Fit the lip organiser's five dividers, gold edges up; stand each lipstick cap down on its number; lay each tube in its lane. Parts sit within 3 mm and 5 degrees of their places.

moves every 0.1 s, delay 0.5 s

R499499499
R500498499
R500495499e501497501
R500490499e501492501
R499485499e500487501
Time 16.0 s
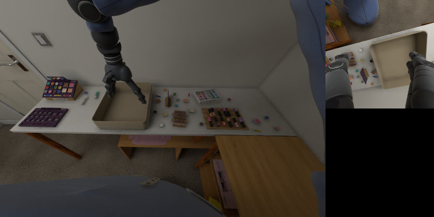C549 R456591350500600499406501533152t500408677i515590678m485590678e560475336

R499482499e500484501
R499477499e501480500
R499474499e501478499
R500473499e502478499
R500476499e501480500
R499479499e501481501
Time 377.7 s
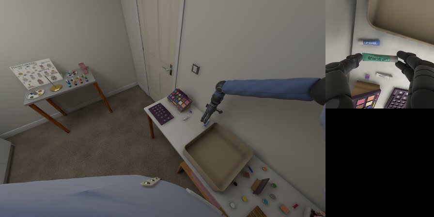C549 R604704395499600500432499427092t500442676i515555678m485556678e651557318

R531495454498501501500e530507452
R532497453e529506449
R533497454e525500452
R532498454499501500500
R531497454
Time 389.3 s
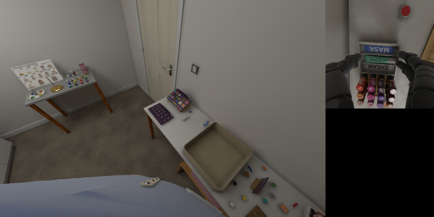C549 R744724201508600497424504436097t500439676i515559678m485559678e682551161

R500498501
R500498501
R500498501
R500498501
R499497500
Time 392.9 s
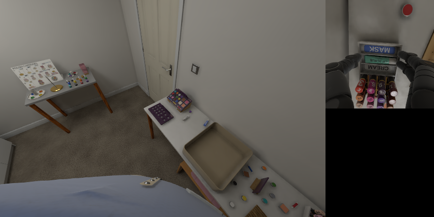C549 R744725202508600497424504435098t500439676i515559678m485559677e682551162

Rm500499500
R499497499m500499500
R498495499
R497492499m500499500
R497489499
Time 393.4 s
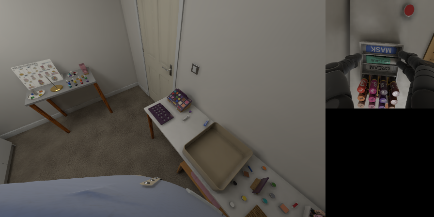C549 R745725203508600497424504435098t500439676i515559678m485560678e683552163

R498491499
R498494499
hold
hold
hold
R499502500500501500500
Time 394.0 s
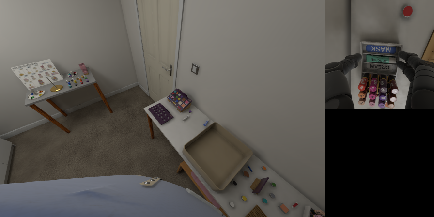C549 R745722202508600497424504435097t500439676i515559678m485559678e682551161

R499506499
R499507500
R499505500
R499502500
R500500500
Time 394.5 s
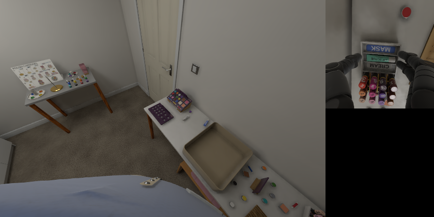C549 R745721202508600497424504435097t500439676i515559678m485559678e681550160

hold
R500499501
hold
hold
R499496499
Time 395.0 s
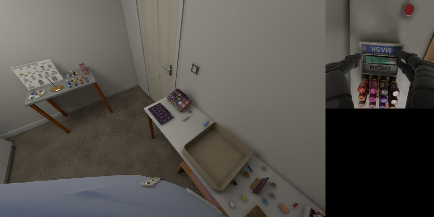C549 R745725203508600497424504436097t500439676i515559678m485559678e683552163

R498493498
R497489498
R496486498
R497484498
R497486499
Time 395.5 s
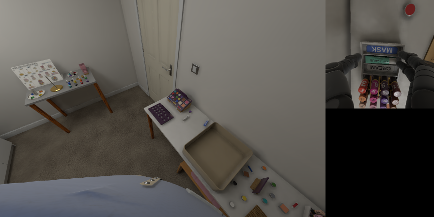C549 R746725203507600497424504436097t500439676i515559678m485559678e683552164

R498490500
R499495500
hold
hold
R498498500
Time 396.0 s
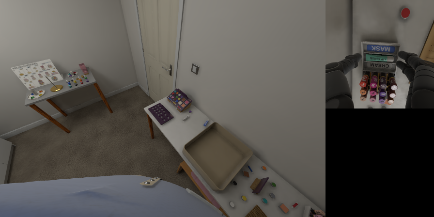C549 R745719202508600497424504436097t500439676i515559678m485559678e681550160

hold
hold
hold
R494491504t500497500i500503500m500503500e500503500
R488483511e497501494
R478477524e496498493
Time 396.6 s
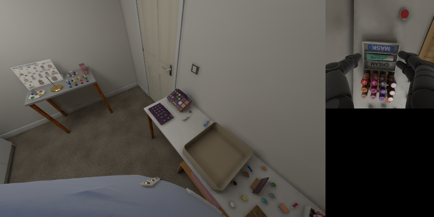C549 R745718203508600497424504436097t500439676i515559678m485559678e680549158

R469476535e498499496
R464478542500500501500e501502502
R463481544
R463485544500501501500
R463487544
R462488544500500501500
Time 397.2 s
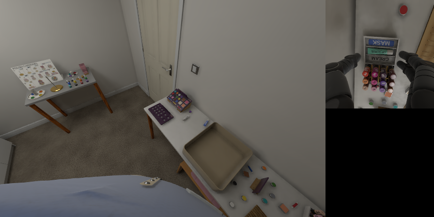C549 R740713208508600498424505436102t500437676i515562678m485561678e678548154

R462489543
R462491542501500502500
R463492542
R463493542
R463494543
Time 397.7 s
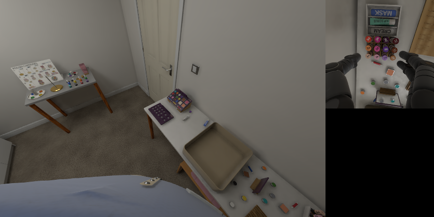C549 R722704230508600497423504436103t500437676i515562678m485561678e679548156

R463495543
R462495544500500501500
R463496542
R461496543
R462496543500501501500e510510542
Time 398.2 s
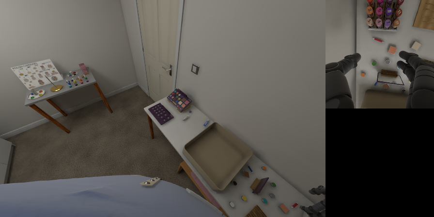C549 R704700252506600498423504436103t500437676i515562678m485561678e684551166

R462496543e509507545
R462496545
R461497544500500501500
R462498542
R462497542
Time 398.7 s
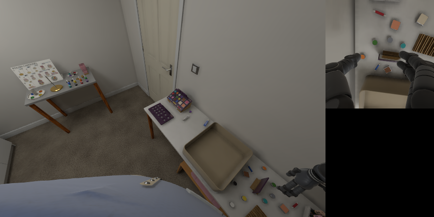C549 R685698274506600498423503436103t500437676i515562678m485561678e690556184

R462497542
R463498542501500501500
R463498542e496506549
R462498542
R462498543
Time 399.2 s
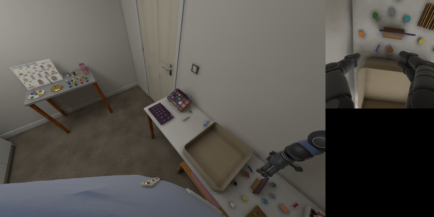C549 R666697297504600498422502437103t500437676i515562678m485561678e693561208

R462499543
R463499542500500501500
R462499542e485508550
R463500542e483507550
R462500543501500500500e481507549
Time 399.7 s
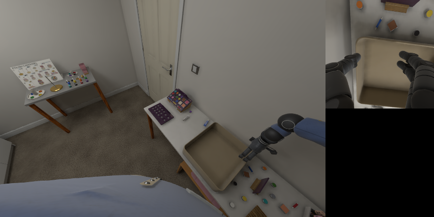C549 R648697319504600499422502437103t500437676i515562678m485561678e692565235

R462501542e479508547
R462501542
R462502542501500501500
R463503542
R464504541
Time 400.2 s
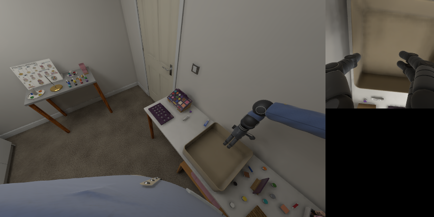C549 R629697342502600498422501437103t500437676i515562678m485561678e685570263

R463505542e469508543
R462506542e466508543
R463508542e465509540
R462510542501500501500e463512538
R463512542
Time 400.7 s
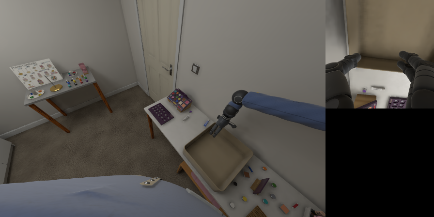C549 R611699364501600499422500437103t500437676i515562678m485561678e673574287

R463514541
R463516542
R463516542
R463516542501501500500
R465517538
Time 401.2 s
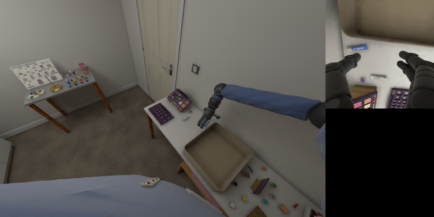C549 R592703386501600498422500437103t500437676i515562678m485561678e655579310

R470517533502500500500
R478516524
R487515515
R494514506
R498512501e490506503
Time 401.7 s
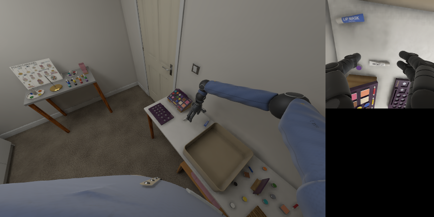C549 R574712409500600498422499438103t500436676i515562678m485561678e631586328

R499510500
R499507500
R499504499
hold
hold
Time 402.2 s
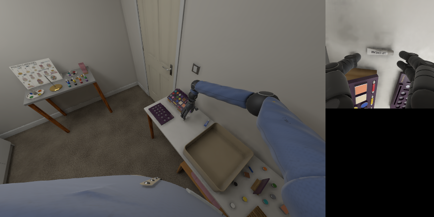C549 R564721420500600499422499438103t500436676i515562678m485561678e616592335

hold
hold
R499502499
R499506499
R499512499
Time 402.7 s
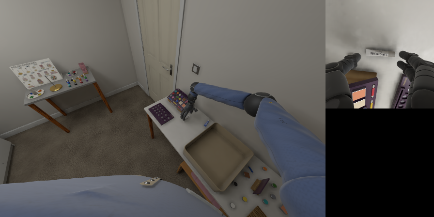C549 R564725420500600500422499438103t500436676i515562678m485561678e614593335

R499515499
R499516498
R500512499
R499507499
R498504499
hold
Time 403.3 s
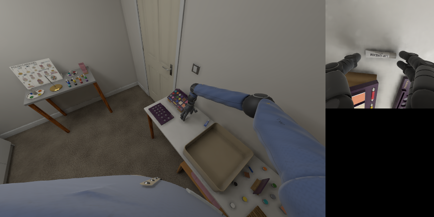C549 R564729420499600500422499438103t500436676i515562678m485561678e613595335

hold
R499500499t500507500i500494500m500495500
hold
Ri500494500m500495500
Rt500502500i500494500m500494500
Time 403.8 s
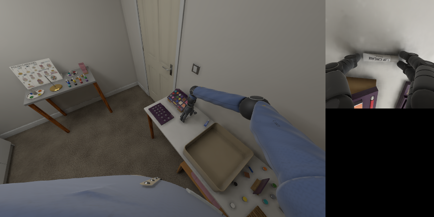C549 R564734420499600499422499438103t500436676i515562678m485561678e611598335

Rt500497500i500499500m500499500
Rt500500501i500497500m500497500
Rt500503501i500497501m500496501
Rt500503500i500496501
Rt500504500i500494501m500494501
hold
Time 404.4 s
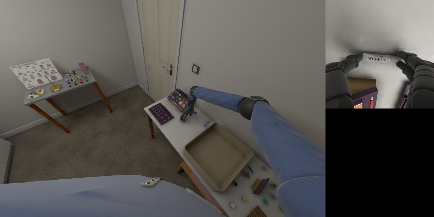C549 R564734420499600499422499438093t500442677i515557677m485559678e611598335

Ri500495500
Rt500504500m500495500
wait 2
R500498499
R500495499
R499491499
R498487499
R498484499
R499482500
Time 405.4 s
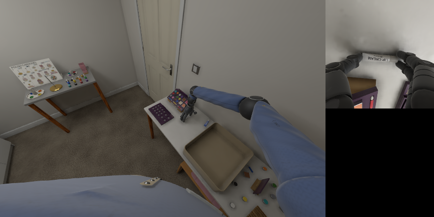C549 R564734420499600499422499438092t500442677i515555678m485557678e611598335

R500480500
R499480500
R500480498
R501479495
R509478487
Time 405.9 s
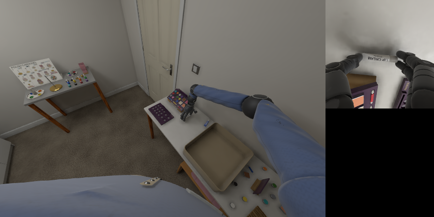C549 R564729420500600500422500438091t500442677i515554678m485557678e613596335

R520479474499500501500
R530479463e545488477
R534479457e549486472
R534479457
R534481456498500501500
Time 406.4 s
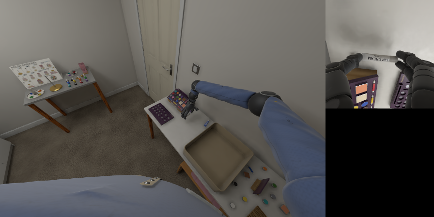C549 R565719419500600500422500438091t500442677i515554678m485557678e617591334

R534482456
R535483455
R536485455
R535488456e537490461
R536490456498500501500e535490460
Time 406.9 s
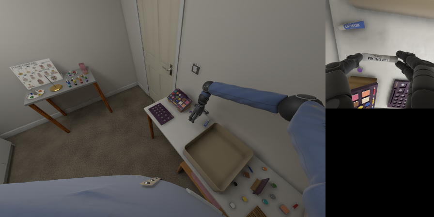C549 R581709400499600500422499438091t500442677i515554678m485557678e640584322

R535491456e533491458
R534493456e531493456
R534494456e529493455
R534495456499500501500e527493454
R535496456
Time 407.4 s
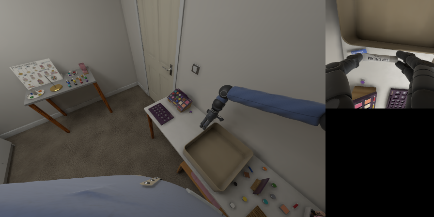C549 R599701377498600499422498438091t500442677i515554678m485557678e662578301

R535497456
R534498456499499500500
R535498456
R535498456499500501500
R534498456e514491451
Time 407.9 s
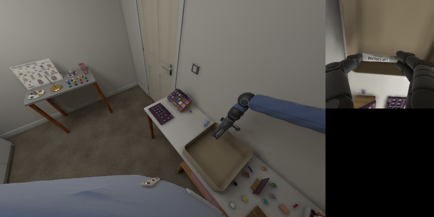C549 R617698354497600498422496438091t500442677i515554678m485557678e678573278

R535498456499500500500
R535499456499500500500
R535499456
R535499456499500500500
R535499456
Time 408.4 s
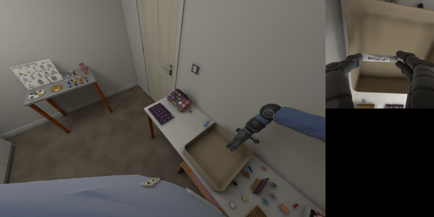C549 R635698332496600497422495437091t500442677i515554678m485557678e688570251

R534500456499500501500
R534501456e500490454
R535500456499500500500e499489454
R534500457e498488457
R535501456499500500500
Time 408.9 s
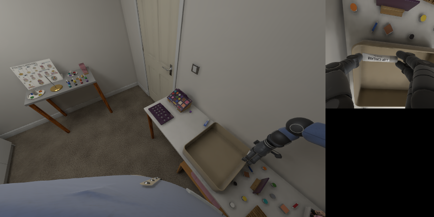C549 R654698309495600496423494437091t500442677i515554678m485557678e693565225

R535500456
R535500456
R535501455499500500500
R534501456
R534501456
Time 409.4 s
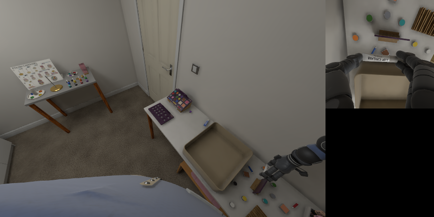C549 R672699287494600495423492437091t500442677i515554678m485557678e693560201

R535501456500500500500
R535502455
R535503455499499500500
R535503456
R534503456
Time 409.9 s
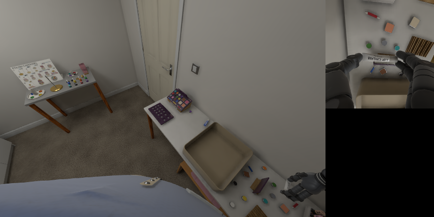C549 R691700264493600494423491437091t500442677i515554678m485557678e689555181

R534503456
R535504455499500500500
R534505456
R533507459
R532508459e500504500
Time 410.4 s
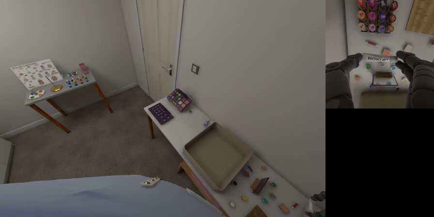C549 R709702242492599493424490436091t500442677i515554678m485557678e684551167

R526509466
R519511475
R510514484
R505516492499500500500
R501516498
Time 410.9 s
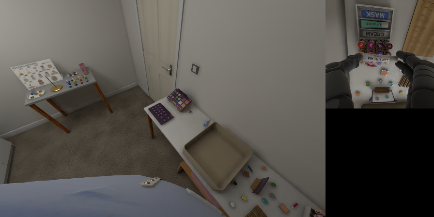C549 R727706219491599493424489436091t500442677i515554678m485557678e682548161

R499515500
R498511499500500499500
hold
R498499499
hold
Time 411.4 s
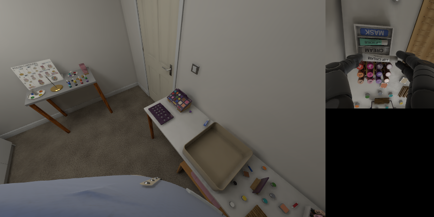C549 R735715210491599492424488436091t500442677i515554678m485557678e683550164

R499498500
hold
hold
hold
hold
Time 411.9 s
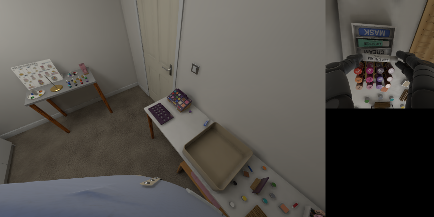C549 R735719209491599492424488437091t500442677i515554678m485557678e684552167

R498502499
R498506498501499501500
R499511499
R499513499
R499512500
R498507499
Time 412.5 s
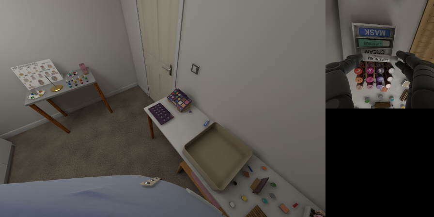C549 R735719210491599492424488437091t500442677i515554678m485557678e684552167

R499503499500500499500
hold
R498499499
hold
hold
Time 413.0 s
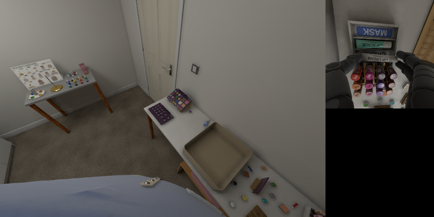C549 R735725209490599493424488436091t500442677i515554678m485557678e686555171

R499498500
hold
hold
hold
R498499499
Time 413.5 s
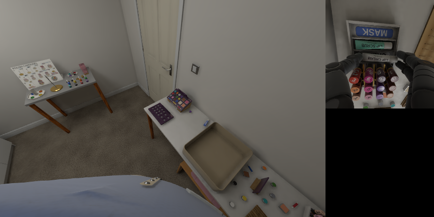C549 R735726209491599493424488436091t500442677i515554678m485557678e686555172

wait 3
R499499499t500503500i500498500m500498500
Rt500499500i500499500m500499500
Rt500498500i500502500m500502500
Rt500498500i500503500m500503500
Rm500502500
Ri500504500
hold
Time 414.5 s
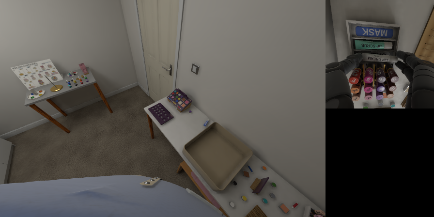C549 R735727209491599493424488436091t500442677i515554678m485557678e686555172

R498498499
hold
R498498499
R497496499501500497500
R496493498503500492500
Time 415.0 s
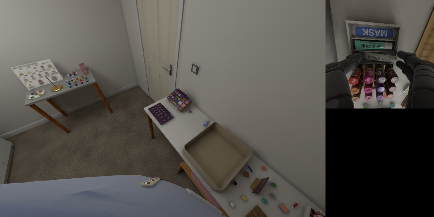C549 R735727209491599493424488436096t500440677i515557678m485559678e686555172

R496491495504501489500
R499491492504500489500
R502493492502500491500
R505496494501500495500
R506499499
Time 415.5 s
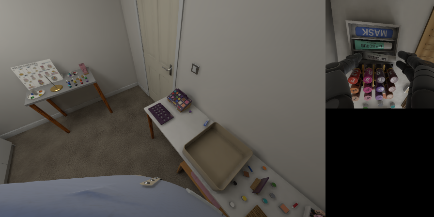C549 R734726209494600493424491436097t500439677i515558678m485559678e685554171

R506499502
R504499505
R504499505
R504499504
R503498503
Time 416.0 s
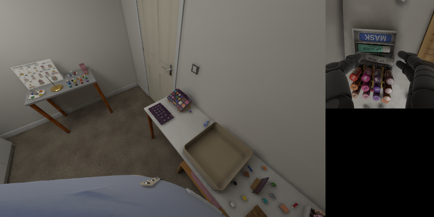C549 R736724206508600497423504436097t500439677i515559678m485559678e682549162

R502498502
R501499502
R501500501
R500499501
R500499501
